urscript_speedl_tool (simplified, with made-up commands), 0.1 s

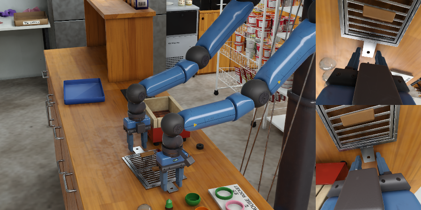R -80 819 1466, 0 100 0, -90 0 -43, 46. L 46 817 1200, 0 100 0, 90 0 43, 46. Base. Camera 839, 0 40 92, 100 0 0

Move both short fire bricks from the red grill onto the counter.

right: speedl(in_tool([-0.044, -0.013, -0.090, -0.13, 0.01, 0.42]), a=5)
right: rq_move(130)
left: speedl(in_tool([0.083, 0.010, -0.099, 0.13, 0.03, -0.42]), a=5)
left: rq_move(130)
set_base([0.000, 0.000, 0.00])
